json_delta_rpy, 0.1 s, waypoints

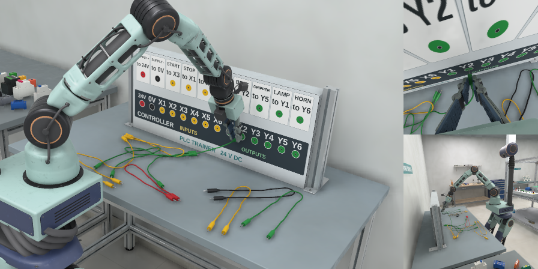R 631 -214 133, 50 -3 -86, -6 -100 0, 11. Base. Camera -715 -863 796, 79 46 -41, 52 -85 6

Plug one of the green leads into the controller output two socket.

{"arm": {"position": {"x": 2.6, "y": -1.4, "z": 0.4}, "rotation": {"roll": -0.1, "pitch": 0.0, "yaw": 0.0}, "grip": 0.00}, "base": {"forward": -0.6, "left": 0.2, "turn_left": 0.0}}
